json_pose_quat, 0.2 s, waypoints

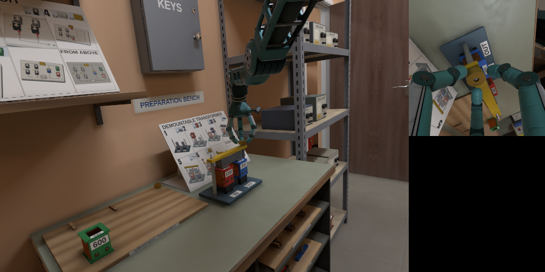R 479 -382 997, -15 23 -96, -53 80 27, 36, tips 0 -25 152, 23 13 153, -23 14 152. Base. Camera 30 383 1203, 63 -75 -20, -78 -62 -11
{"arm": {"position": [0.479, -0.382, 0.997], "rotation": [0.037, 0.286, -0.948, -0.133], "gripper": 0.036, "thumb": [0.000, -0.025, 0.152], "index": [0.023, 0.013, 0.153], "middle": [-0.023, 0.014, 0.152]}, "base": [0.000, 0.000, 0.000]}

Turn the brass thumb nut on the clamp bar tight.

{"arm": {"position": [0.479, -0.382, 0.996], "rotation": [0.037, 0.271, -0.952, -0.136], "gripper": 0.027, "thumb": [0.000, -0.020, 0.152], "index": [0.018, 0.010, 0.153], "middle": [-0.019, 0.012, 0.152]}}
